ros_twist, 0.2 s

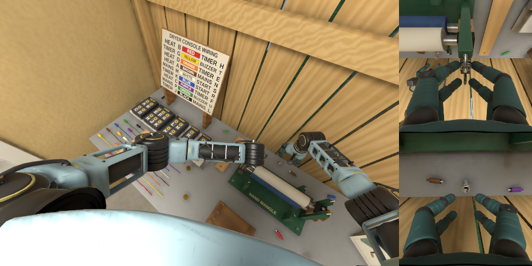R 552 -354 893, 16 -7 -98, 43 90 0, 34, tips 19 -25 132, 19 25 131, -19 25 131, -19 -25 131. L 462 -147 1003, 48 -22 -85, 43 90 1, 18, tips 19 17 130, 19 -17 131, -19 -14 130, -19 14 130. Base. Camera 120 16 1618, 53 13 -84, 24 -97 0

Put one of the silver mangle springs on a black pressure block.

right_twist: {linear: {x: 0.000, y: 0.000, z: 0.000}, angular: {x: 0.00, y: 0.00, z: 0.00}}
right_gripper: {position: 0.034}
right_thumb: {thumb_x: 0.000, thumb_y: 0.000, thumb_z: 0.000}
right_index: {index_x: 0.000, index_y: 0.000, index_z: 0.000}
right_middle: {middle_x: 0.000, middle_y: 0.000, middle_z: 0.000}
right_ring: {ring_x: 0.000, ring_y: 0.000, ring_z: 0.000}
left_twist: {linear: {x: -0.001, y: 0.003, z: -0.020}, angular: {x: 0.00, y: 0.00, z: 0.00}}
left_gripper: {position: 0.003}
left_thumb: {thumb_x: 0.000, thumb_y: 0.000, thumb_z: 0.000}
left_index: {index_x: 0.000, index_y: 0.000, index_z: 0.000}
left_middle: {middle_x: 0.000, middle_y: 0.000, middle_z: 0.000}
left_ring: {ring_x: 0.000, ring_y: 0.000, ring_z: 0.000}
cmd_vel: {linear: {x: 0.000, y: 0.000}, angular: {z: 0.00}}
